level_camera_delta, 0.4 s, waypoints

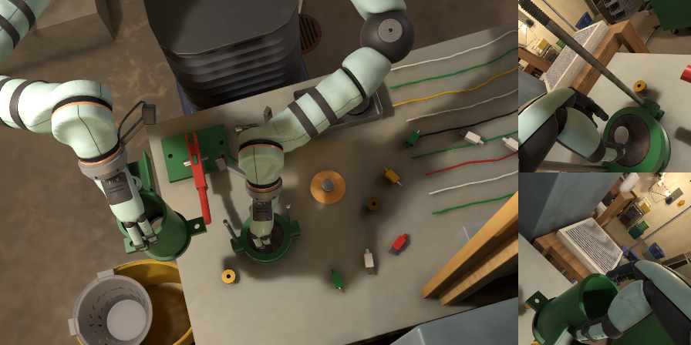R -260 931 249, 1 100 0, 26 0 -97, 68, tips 15 0 105, 20 81 105, 5 81 105. L -107 1220 290, 0 100 0, 0 0 100, 25, tips 13 -13 105, 13 -65 106, 5 -37 62. Base. Camera 1303, -9 94 32, 100 9 0

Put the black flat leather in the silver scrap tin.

R500495501500499501485t505561479i497464496m500468493 L500503501500500500501t500500500i500500500m500500501 B500500500
